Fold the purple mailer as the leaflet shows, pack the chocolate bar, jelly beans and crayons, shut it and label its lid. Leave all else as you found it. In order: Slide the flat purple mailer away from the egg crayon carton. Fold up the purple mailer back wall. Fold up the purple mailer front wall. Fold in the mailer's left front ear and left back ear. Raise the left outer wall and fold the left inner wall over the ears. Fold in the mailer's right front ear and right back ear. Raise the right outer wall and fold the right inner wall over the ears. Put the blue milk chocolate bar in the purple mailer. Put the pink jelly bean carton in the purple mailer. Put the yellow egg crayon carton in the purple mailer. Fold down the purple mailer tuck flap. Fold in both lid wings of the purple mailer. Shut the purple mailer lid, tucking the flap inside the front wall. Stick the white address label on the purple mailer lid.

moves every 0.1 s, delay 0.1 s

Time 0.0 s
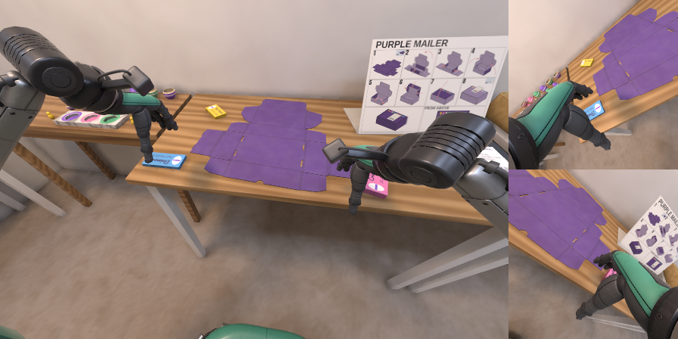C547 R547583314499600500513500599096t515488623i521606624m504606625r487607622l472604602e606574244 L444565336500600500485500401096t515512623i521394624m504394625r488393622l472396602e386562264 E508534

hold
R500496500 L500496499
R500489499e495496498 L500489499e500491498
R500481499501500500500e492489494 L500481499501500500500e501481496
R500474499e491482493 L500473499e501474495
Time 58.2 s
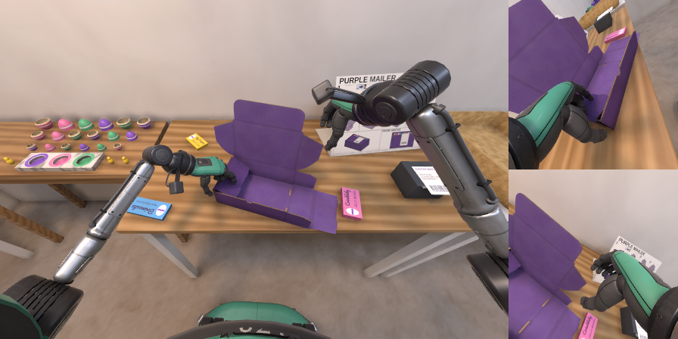C549 R543572343492598518510482598060t515509624i521584625m504584625r487584622l472587609e598578264 L474622338515599502410515459046t515495624i515412626m506457575r490460566l478461559e410593255 E503543

R489503478498496499500 L498502503502509498500t500495500i500505500
R478510458497492497500 L497503506504519495500t500490500i500510500
R469524462495491496500e499507491 L500503508504524493500t500493500i500507500
R465537481494491496500 L503502509504524492500t501500500i501500500m500500498r500500499
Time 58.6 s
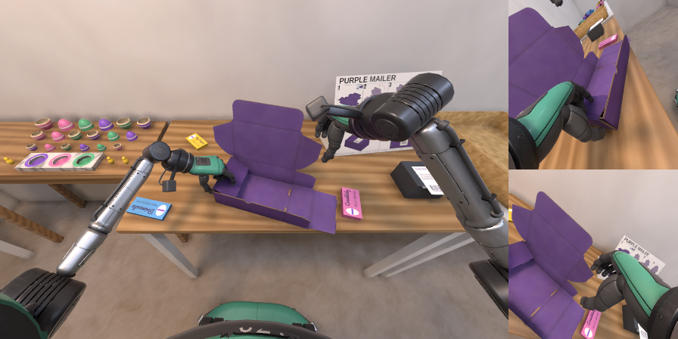C549 R536577332494599514501486599060t515509624i521584625m504584625r487584622l472587609e598580261 L474622340521598502405521479035t515488624i515418625m506457575r490460566l478461559e411592260 E503543

R464546499493492496500 L504502510503523492500r500500498l501499499
R466550509493493496500 L504502509502522493500t500498500i500502500m500500497r500500497l501499498
R472554511493495496500 L503501505501514496500
R479557509494497497500 L503500502501505498500m500500498
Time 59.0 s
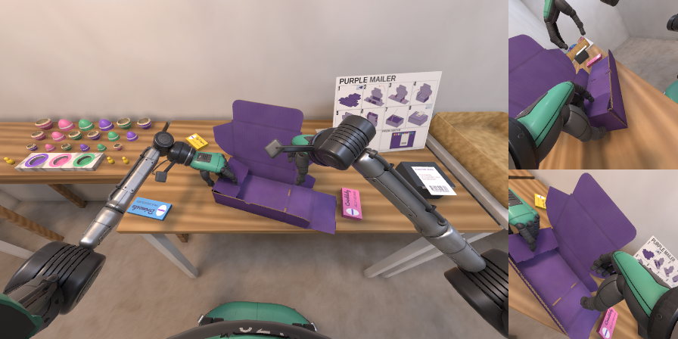C549 R523594332498600505491495599060t515509624i521584625m504584625r487584622l472587609e593583262 L475623343530595498405530507036t515489624i515417625m506457572r490459564l479460558e416589268 E503543

R488560506494498499500 Lt500498500l500500499
R495560505495499500500 L501499499t500497500i500503500
R498555505495500500500e496508492
R499548504496501500500e496506495
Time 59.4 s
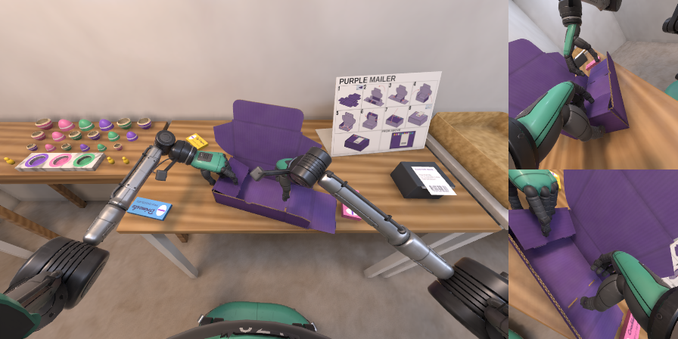C549 R519619334501600497488504599060t515509624i521584625m504584625r487584622l472587609e588588260 L476623343531595498405531509034t515487624i515419625m506457571r490460563l479460557e417589270 E503543

R499538503497501500500
R499528502498500500500 L501500500
R499515501
R501506500499500500500i500501500
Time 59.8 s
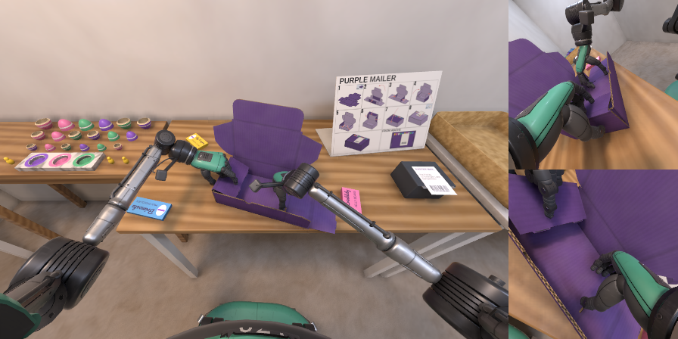C549 R518632336501600493489507599059t515509624i521582625m504583625r487584622l472587609e585591258 L476623343531595498405531508034t515487624i515420626m506457571r490460563l479460557e417589270 E503543

L501500500
hold
Ri501503501m501501501 L501500501500500502500t501493500i500505500
L500500502501501508500t502491499i501506499
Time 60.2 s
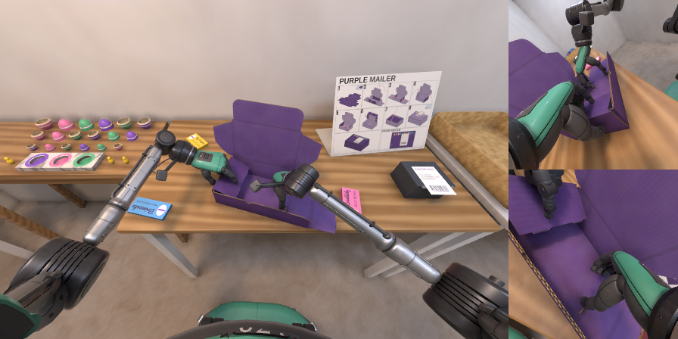C549 R518632336500600493489507599059t515509624i521582625m504583625r487584622l472587609e585591258 L476623343530595498405530508034t515488624i515420626m506457571r490460563l479460557e417589270 E503543

Ri501504501m501502501 L499501503501502514500i501507499
L498501503502502517500t501491499i501507499
Ri500505500 L498501504502502518500t500492499
Rm500502500 L498501504502502519500i500507500
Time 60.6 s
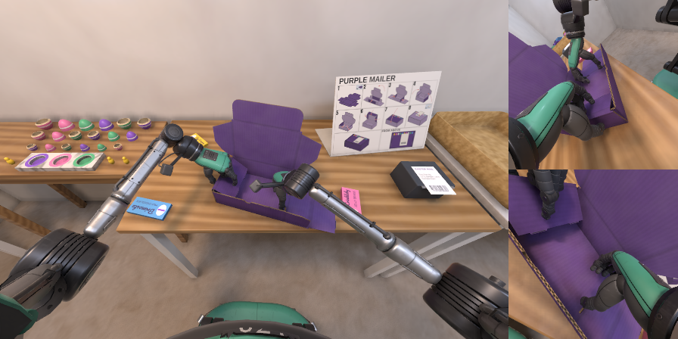C549 R518632336500600493489507599060t515509624i521583626m505584625r487584622l472587609e585591259 L475623344509600500401509512026t516481624i515423625m506457571r490460563l479460557e416586274 E503543

L498501504501502519500i500509500
R501506499 L498502503501502518500i501509499
L498502503502502517500t500496500i501509499
Rm499500501 L498501502502502511500t500496500i501508499
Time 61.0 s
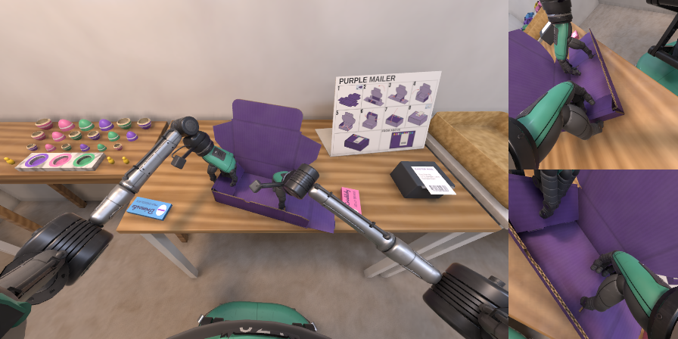C549 R517632336500600494489506599061t515509624i521584626m505586625r487584622l472587609e585591258 L473624345486599502402486514021t516477623i515426625m506457571r490460563l479460557e418583278 E503543

hold
Lt500497500i501508499
Rm499499501 L499501501t500497500
Ri500503499
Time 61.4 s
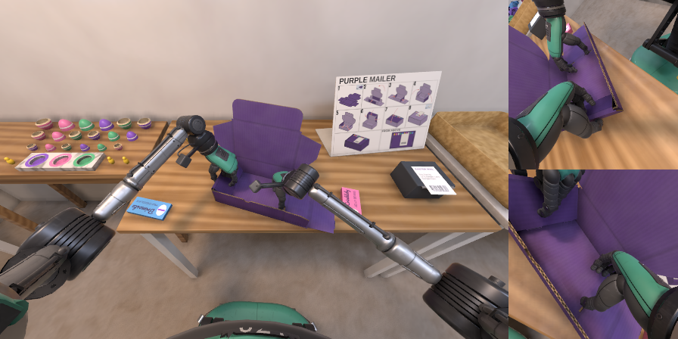C549 R517632336500600494489506599061t515509624i521585626m504586625r487584622l472587609e585591258 L473624346479598504403479515016t516474623i515428625m506457571r490460563l479460557e419582280 E503543

Lt500497500i500508499
hold
Ri500499500m499499501 Lt500496499i500508499
Ri500498501 Lt500496499i501508499
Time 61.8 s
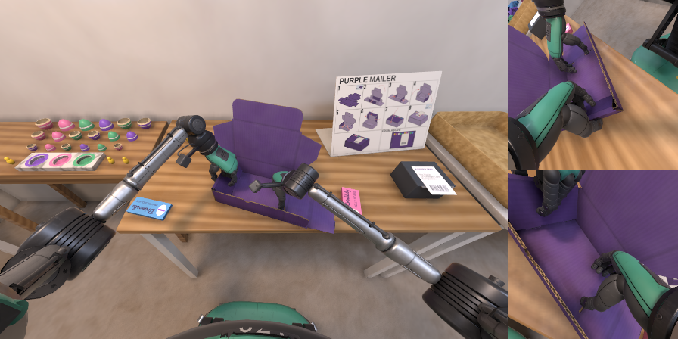C549 R517632336501600494489506599062t515509624i521587625m504585625r487584622l472587609e585591258 L473624346479598504403479515014t516473624i515429625m506457570r490460563l479460557e419582280 E503543

Ri500497501 Lt500495499
Lt500494499i501509498
Lt500493499i501510498
Ri500497500 Lt501492498i501511497m500499499r500499499
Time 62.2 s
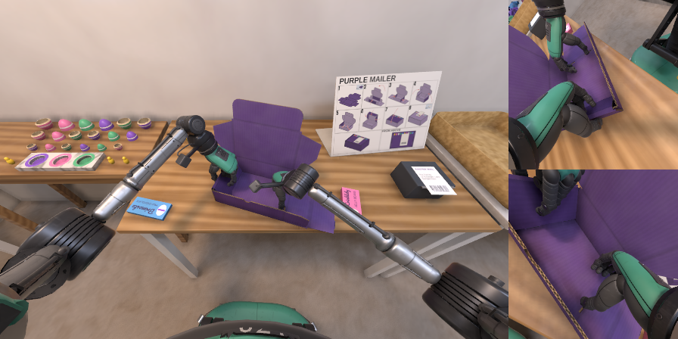C549 R517632336500600494489506599061t515509624i521586625m504584625r487584622l472587609e585591258 L473624346480598504403479515013t515472624i516431625m506457570r490460563l479460557e419582280 E503543

Lt501491498i501511498l500500499
Lt501489497i501511497
Ri500497500 Lt501488497i501511498m500500499r500500499
Ri500496500 Lt501487496i501511497
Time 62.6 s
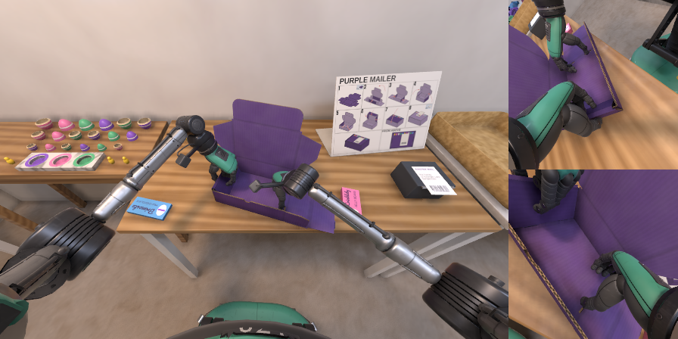C549 R518632336500600494489506599061t515509624i521586625m504584625r487584622l472587609e585591258 L473624346480598504403479515009t516470623i516436624m506456569r490459562l478460556e419582280 E503543

Lt501486496i501511497m500500499r500500499
Lt501484495i501512496l501499499
Lt501483495i502513496m500500499r500500499
Rm500500501 Lt501482495i502514496
Lt502481494i503515495m500500499r500500499l500500499
Ri500496500 Lt502480493i503517494
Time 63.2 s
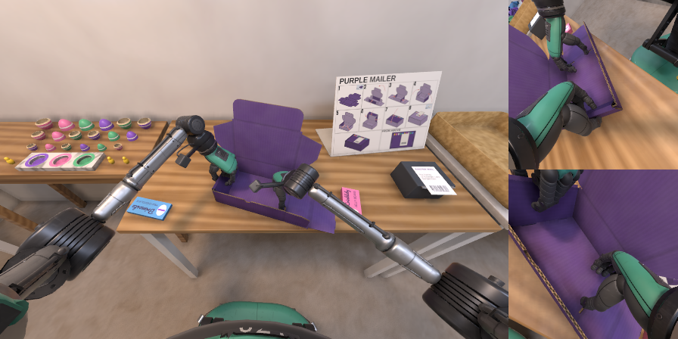C549 R518632336501600494489506599060t515509624i521585625m504584625r487584622l472587609e585591258 L473624346480598504403479515006t516468623i516438624m506456567r490459560l479459554e419582280 E503543

Rm500501501 Lt502479492i503518494r500499499
Lt502478492i502519493m500500499r500499499
Lt503477491i503519493l500500499
Lt503475490i504520492r500500499
Ri501498500 Lt503474490i504521492m500499499
Rm500502501 Lt503474489i503522490
Lt502473489i502523490r499499499l500499499
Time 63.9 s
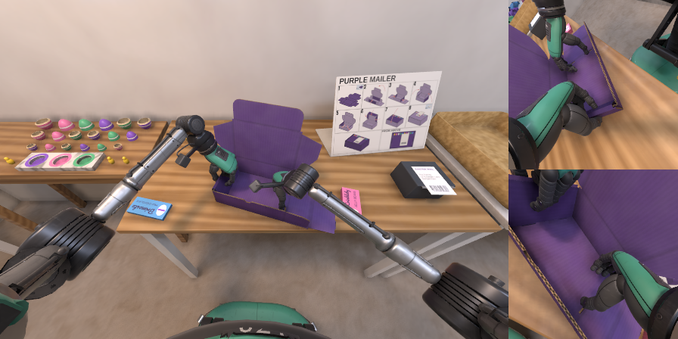C549 R518632336501600494489506599059t515509624i521583625m504583625r487584622l472587609e585591258 L473624346480598504403480515005t517468623i518439625m506456566r490458559l478460553e419582280 E503543

Lt502472488i501524489m500500499
Ri500500501 L500501500499500500500t502470487i497524489r500499499
Rm500503501 L498501500499500495500t502469486m500500499r500500499
L497500502498500488500t506468485i501524489m500500499
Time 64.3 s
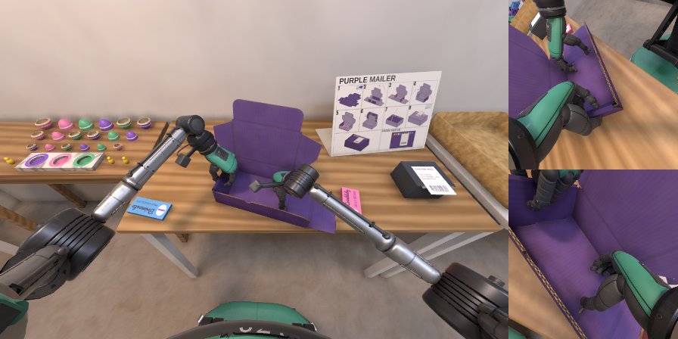C549 R518632336501600494489506599060t515509624i521583625m504584625r487584622l472587609e585591259 L473624345480598503403480515005t515468624i519441624m506455565r490457558l478459552e418582280 E503543

L497500503498500483500t509467484i504524489r500500499l501500499
L497500503498500482500
Rm501502500 L497500502498499482500t508469484i504523488m500500499
Ri500501499 L498500501498499483500
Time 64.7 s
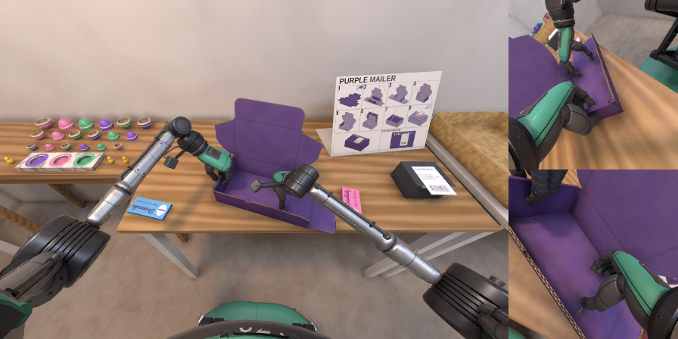C549 R518632336501600494489506599060t515509624i521583626m504584626r487584622l472587609e586591258 L472624346500600500401500515000t515462622i518444623m506455564r490457557l479459552e417584277 E503543

L499499501498500488500t507472486i504523488r500499499
hold
hold
L500501502498500486500
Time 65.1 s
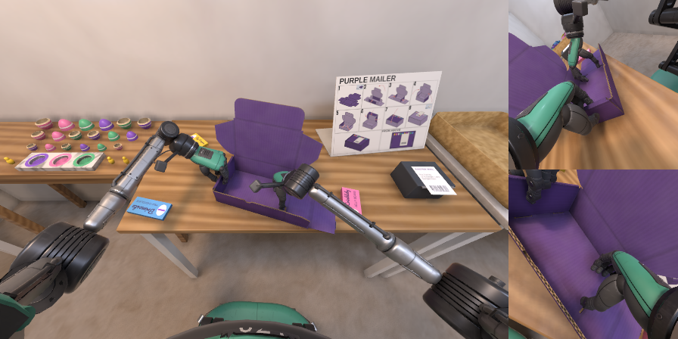C549 R518632336501600493489507599060t515509624i521583625m504585625r487584622l472587609e586591258 L471624346516599497403517515000t515461621i516443623m506455563r490457556l479459551e417585275 E503543

Ri501501501m500501501 L498504502497499474500t507480491i504518491l500499499
L498509501t507484494i503514494
L501513500499500495500t506489496i500513494
Rm500501501 L502513499t502493498m500500499
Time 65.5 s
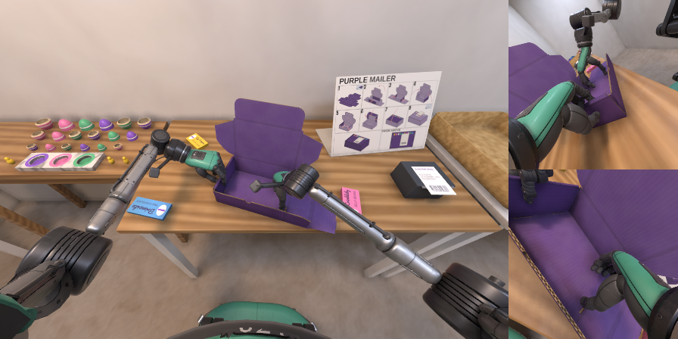C549 R518632336501600493489507599060t515509624i521583625m504585625r487584622l472587609e586591258 L471624347538592496409538514000t518459620i524442624m506455563r490457556l478458551e418586275 E503543

Ri501502500 Lt498495499i498512495
Lt499497500i500511496
Lt500497500i501510497
Rm500499501 L502512500499500503500t500497500i501509497
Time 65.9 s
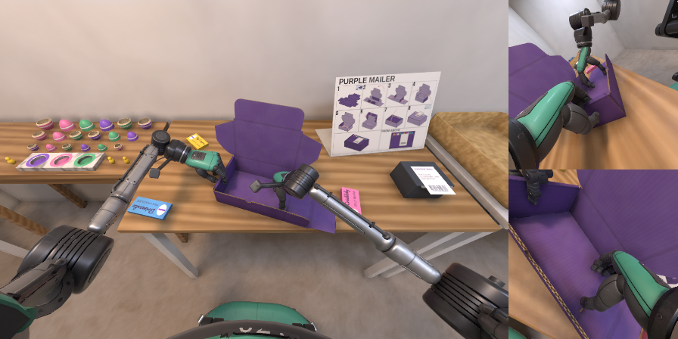C548 R518632336501600494489506599061t515509624i521584625m504586625r487584622l472587609e585591259 L471625347538592495409538514000t516460621i516441624m507455563r490457556l478458550e418586276 E503543

L502513500500500509500t500497499i501508497
L503514500501500516500
Rm500498501 L503515500502499520500i501507497
L502516500501499520500
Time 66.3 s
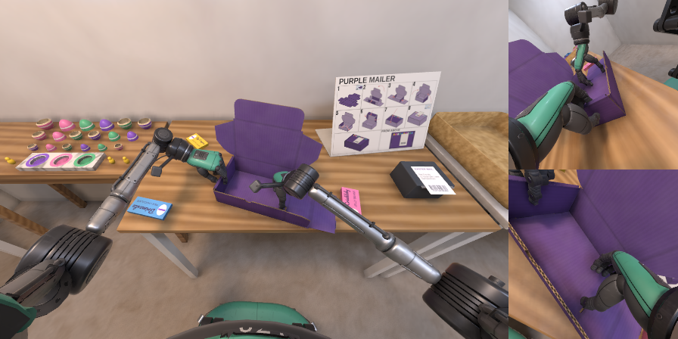C548 R518632336501600494489506599061t515509624i521585625m504586625r487584622l472587609e585591259 L471625347529596497405529515000t516461621i516441624m507455561r490457556l478458550e418586276 E503543

L501516501500500514500t501495499i501509497
Li501508498
Ri500499500m501497501
L498516501
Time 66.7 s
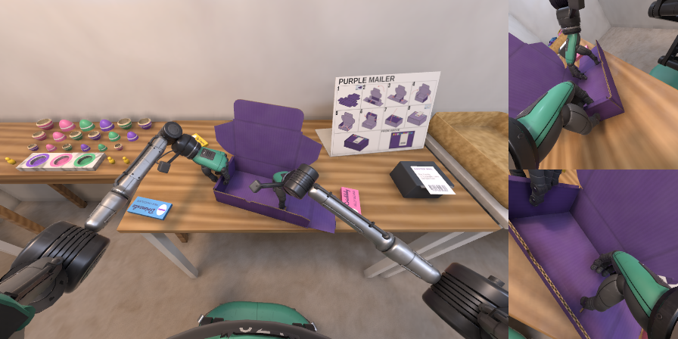C548 R518632336501600494489506599062t515509624i522585625m504586625r487584622l472587609e585591259 L472625347512599501402512516000t516462622i517442624m507455559r490457556l478458550e417585277 E503543

Rm501496501
hold
L498514501t500495499i500506498m500500502
Rm500496500 L498508501497500500500t500498500i500502500m500500501
L499502500497500499500t500501500i500499500
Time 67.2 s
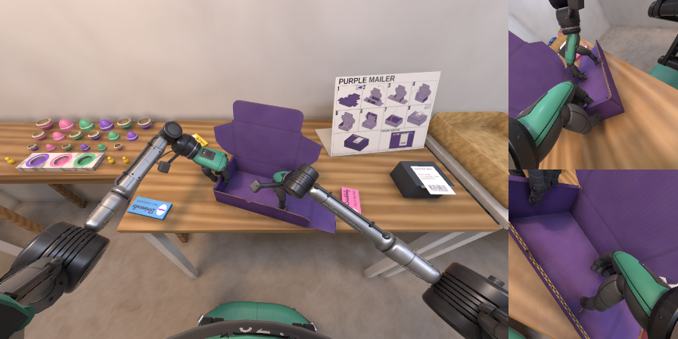C548 R518632336501600494489506599061t515509624i522584625m504585625r487584622l472587609e585591259 L471625347512599500402512516000t515462622i516442624m507455559r490457556l478458550e416585276 E503543

Ri499500500 L499501500t500501500i500499500
R500502499 L500501500t500502500i500498500
R497483500498501500500i500502500 Lt500502500i500498500
R497461502499502500500i500502500 L500497501500498499500t500508500i500493500m500501502r500501502l500501501
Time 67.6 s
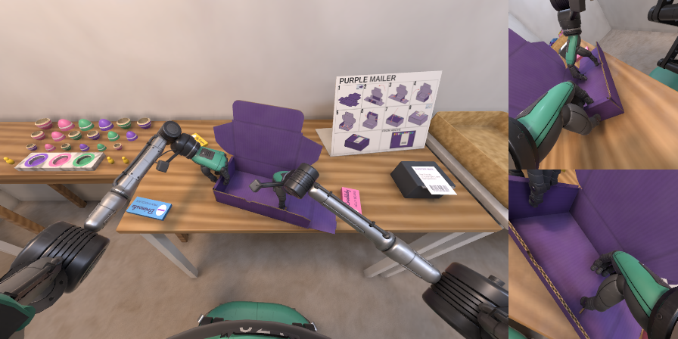C549 R517630336501600492490508599059t515509624i521584625m504582625r487584622l472587609e585590259 L472624346513599498402513515002t515465622i516440624m507455559r490457556l478458550e416585275 E503543

R510451502i500501500m500501500 L501476500499492497500t500513501i499488500m500501505r500502503l500501503
R527458499501500500500m500502500 L503456497499485495500t500513502i499489501m500501508r500502507l501502506
R543468496502499500500 L508458493499477498500i499492501r500500504l500501504
R552476494503499500500i500499500m500502500 L514475489498471502500t500505501m500500509r500501503l501503504
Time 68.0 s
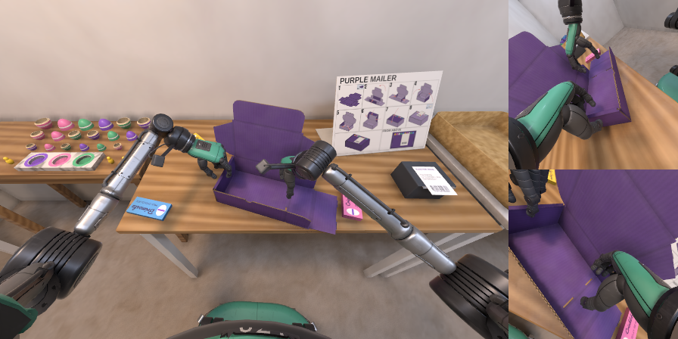C549 R527613336500600495490506599060t515509624i521585625m504583625r487584622l472587609e592586259 L473612345517598500402517496021t515478624i515427625m507457567r490459562l479460555e413586271 E503543

R555480494503499500500m500501500e542479476 L517487487497469505500r500500502l500502503
R554481494503499500500e542475473 L517492487497469506500m500500505l501501503
R554481495503499500500 L517493488497468506500r500500502
R550482495502499500500 L517493488497468506500r500500502
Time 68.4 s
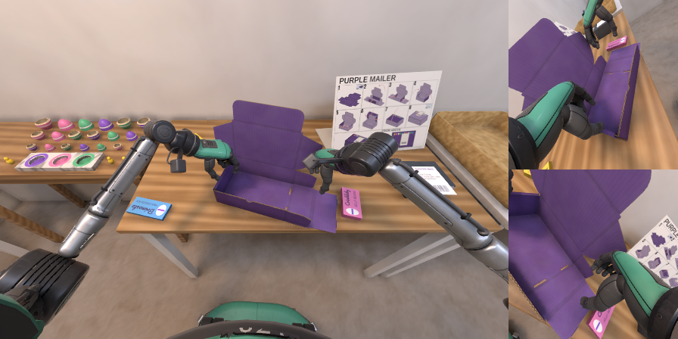C549 R547606334500600499489501599060t515509624i521584625m504584625r488584622l472587609e605579251 L479607340510599503410510458024t515480624i515426625m507457573r490459564l479461558e410589264 E503543

R532488497501499500500 L517493487496468507500l500500501
R513496499 L516494489497470506500r500501501e519509500
L510496494498481504500r500501501
hold
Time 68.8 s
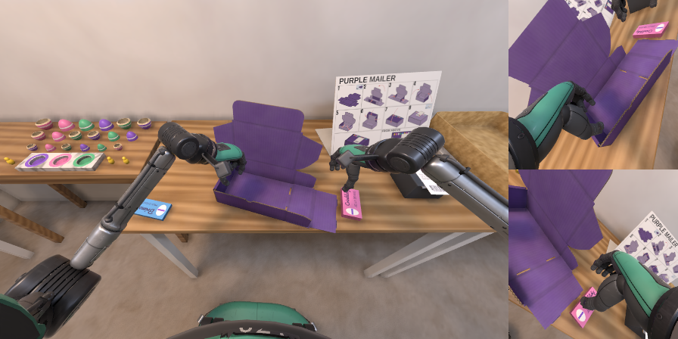C549 R558602333500600500488499599060t515509624i521584625m504584625r488584622l472587609e614571243 L485605335501600501437501422024t515480624i515426625m507457574r490460566l479461559e416593263 E503543

hold
L499500500500500500500
hold
hold
Lt500504501i500495501m499500505r500500501
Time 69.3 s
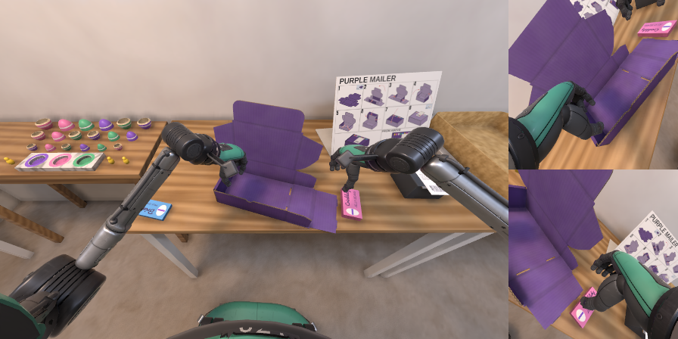C549 R558602333500600500489500599060t515509624i521584625m504584625r488584622l472587609e614571243 L485604335500600500438500422024t515480624i515426625m507457574r490460566l479461560e416593263 E503543

Lt500513502i502485502m499497521r499501514l501501504
Lt500524500i502476500m498476542r498489539l501499526
Lt500526498i505476498m497445545r496456553l497476546
Lt500520497m499447529r498440541l492441540
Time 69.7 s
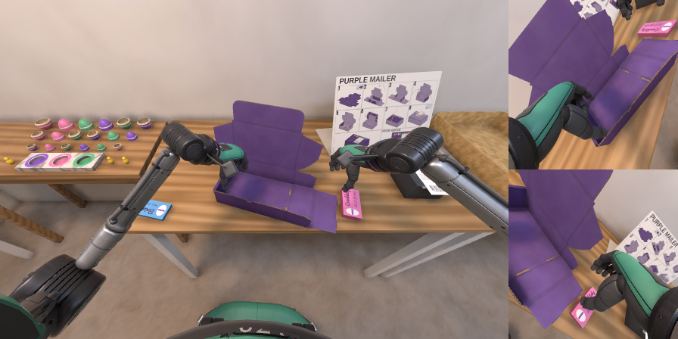C549 R558602333500600500489500599060t515509624i521584625m504584625r488584622l472587609e614571243 L485604335500600500437500422056t515497626i517407627m505446607r489458594l480464576e416593263 E503543

Li503492498m500460509r499449517l492440518
Lm501482500r501471501l496458496
Lr500487498l500487495
Ll500493497
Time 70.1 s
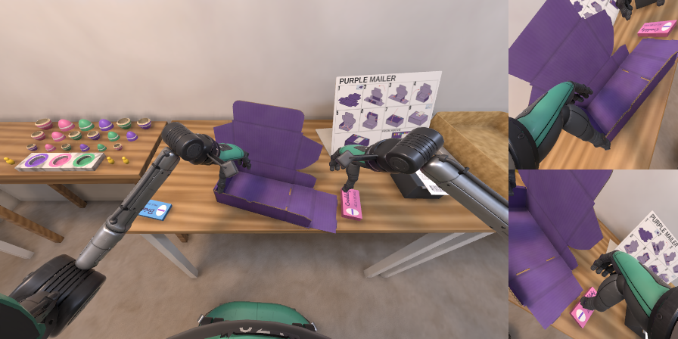C549 R558602333500600500489500599060t515509624i521584625m504584625r488584622l472587609e614571243 L485604335500600500437500422096t515512623i521395624m504395626r488398623l472400605e416593263 E503543

Rt500498500i499503500m500496499 Lm500499500r500497499l500496498
Rt500492501i498510501m500479490r500488497l501494501
Rt500485500i496515500m501464472r501467482l504472497
Rt500482498i495514499m502466456r502457458l507453476
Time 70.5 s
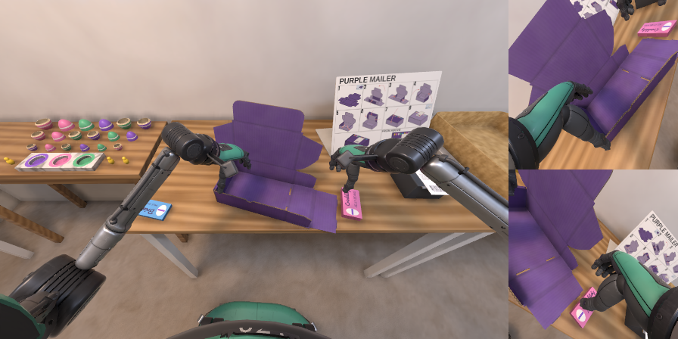C549 R558602333500600500489500599062t515501625i519594626m504562614r488570617l474578610e614571243 L485604335500600500437500422096t515512623i521395624m504393625r488393622l472396602e416593263 E503543

Rt500487498i496512498m502481464r502469453l505461458
Rr501488468l502482458
Rm500498493r501499487l500497476
Rm500500495l500500490
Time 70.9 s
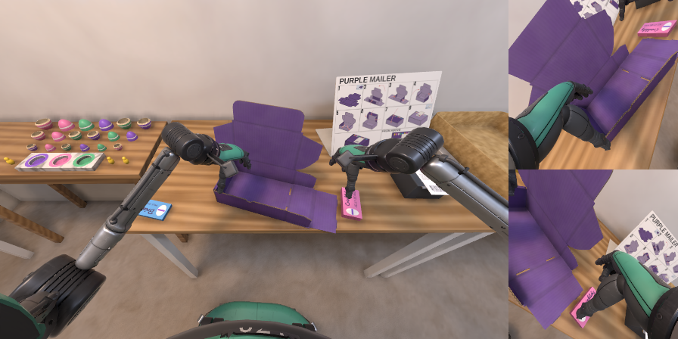C549 R558602333500600500489500599071t515488623i515604624m506543578r490539571l478539564e614571243 L485604335500600500437500422096t515512623i521395624m504393625r488393622l472395602e416593263 E503543

Rr500501495l501500495
L501502498500498500500t500491501i500508501m500505500r500504500l500503502
L504508492499493501500i500509501r500505500
L506514487497489502500t500492501r500505500l500503502
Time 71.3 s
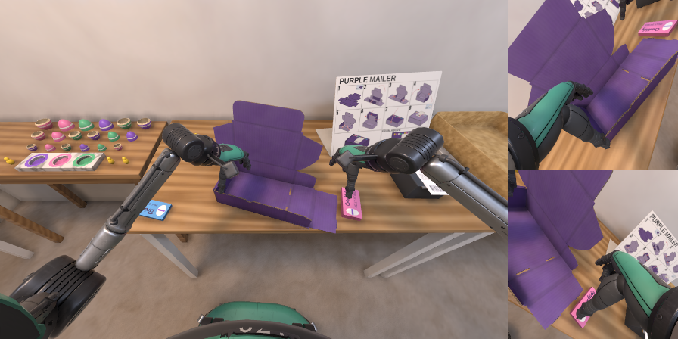C549 R558602333500600500489500599071t515488623i515604624m506544574r490540567l479539560e614571243 L486605335500600500439500421095t515508624i520399625m504396625r488396622l472397603e416593262 E503543

L507516485497488502500t500494500i501506500m500505500r500505500l501504502
L506518487498489502500t500494500i501506500m500505500r500505500
L504520491498492501500t500494500i500506500m500505500r500505500l500503502
L502522495t500493500i500506500m500505500r500505500l500502501
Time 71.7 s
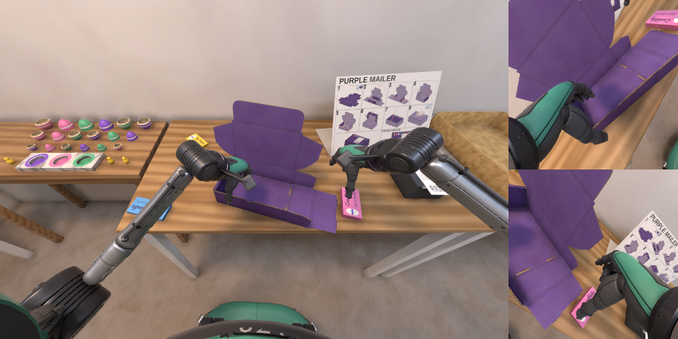C549 R558602333500600500489500599071t515488623i515604624m506544574r490540567l479539559e614571244 L488613329498600496454495411077t515498624i521409625m504403625r488403622l472401605e419597257 E503543

L501522498500498500500t500493500i500506500m500505500r500505500l500503501
L500523499t500494500i500506500m500505500r500505500l500505502
L499523500500500500500t500495500i500506500m500505500r500505500l500505502
L499519500t500495500i500506500m500505500r500505500l500506501
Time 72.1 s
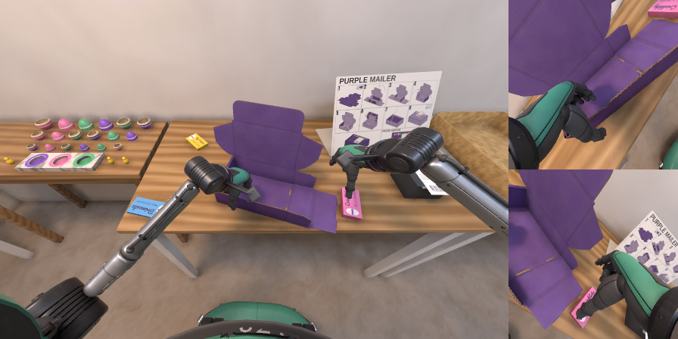C549 R558602333500600500489500599071t515488623i515604624m506544574r490540567l479539559e614571243 L489622328498600495455495411065t515492624i521415625m504408625r488408622l473408608e419598254 E503543

L500511500t500496500i500505500m500505500r500505500l500505501
Lt500496500i500505500m500505500r500505500l500503500
Lt500496500i500505500m500505500r500505500l499499499
Li500505500m500505500r500505500l499497498
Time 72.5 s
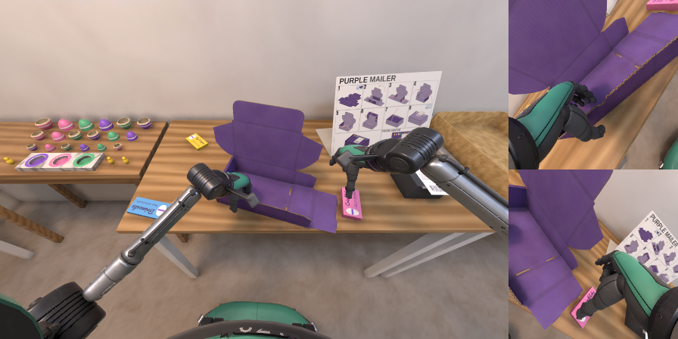C549 R558602333500600500489500599071t515488623i515604624m506544574r490540567l479539559e614571243 L489626328498600495455495411053t515487624i521422625m504414625r488414622l474417611e419598252 E503543

Lt500497500i500505500m499505500r500505500l499497498
Lt500497500i500505500m499505500r500505500l499497498
L499499500t500497500i500505500m500505500r500505500l499492498
L499498499t500496500i500504500m500505500r500505500
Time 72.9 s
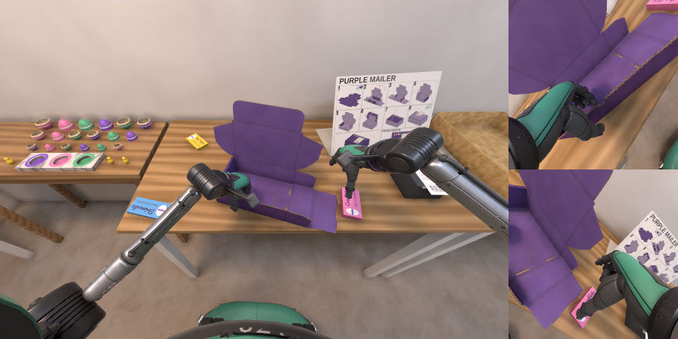C549 R558602333500600500489500599071t515488623i515604624m506544574r490540567l479539559e614571243 L489626328498600495455495411044t515483624i521428625m504420625r488421622l474418611e419598252 E503543

Li500504500m500505500r500505500
Lt500496500i500504500m500505500r500505500
Lt500497500i500504500m500505500r500505500
Lt500497500i500505500m500505500r500505500
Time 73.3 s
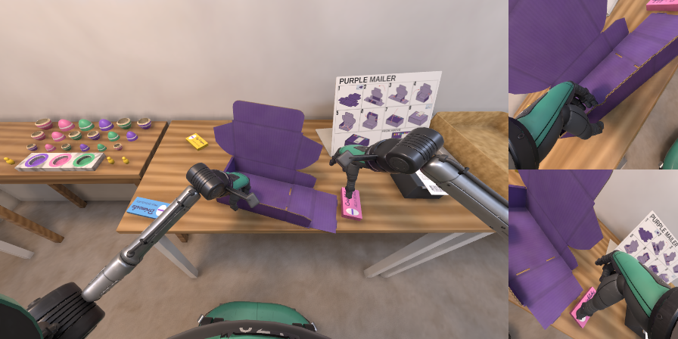C549 R558602333500600500489500599071t515488623i515604624m506544574r490540567l479539559e614571243 L488625328498600495455495411033t515479624i521434625m504427625r488427622l472410609e418598252 E503543

Lt500497500i500505500m500505500r500505500
Lt500497500i500505500m500505500r500505500
L500500500t500497500i500505500m500505500r500505500
Lt500497500i500505500m500505500r500505500
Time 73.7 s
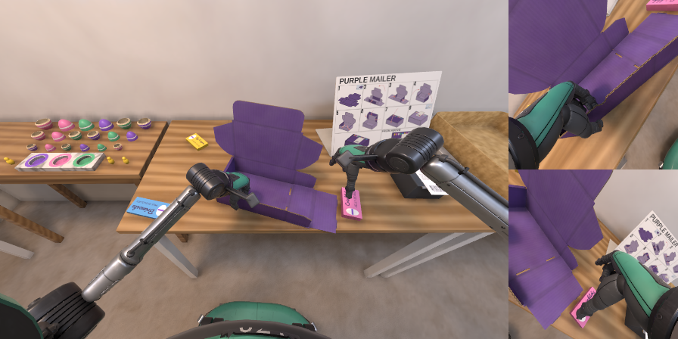C549 R558602333500600500489500599071t515488623i515604624m506544574r490540567l479539559e614571243 L488625328498600495455495411025t515476624i521439625m504433625r488433622l472410609e418598252 E503543

Lt500496500i500505500m500505500r500505500
Lt500496500i500505500m500505500r500505500
L500500500t500496500i500505500m500506500r500505500
Lt500496500i500505500m500506500r500505500
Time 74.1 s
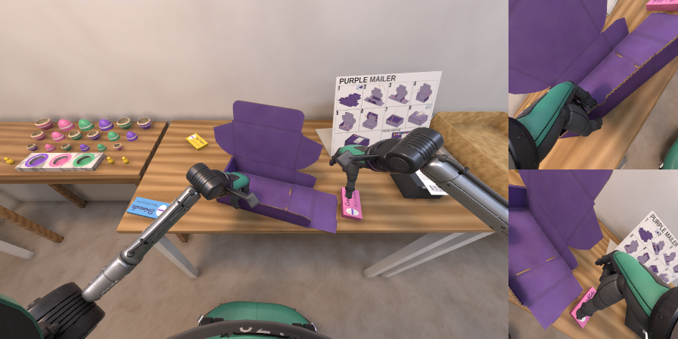C549 R558602333500600500489500599071t515488623i515604624m506544574r490540567l479539559e614571243 L488625328498600495455495411013t515471624i521446626m504440626r488440622l472410609e418598252 E503543

Lt500496500m500506500r500505500
Lt500496500m500506500r500505500
L500500500t500496500m500506500r500505500
Lt500496500r500505500
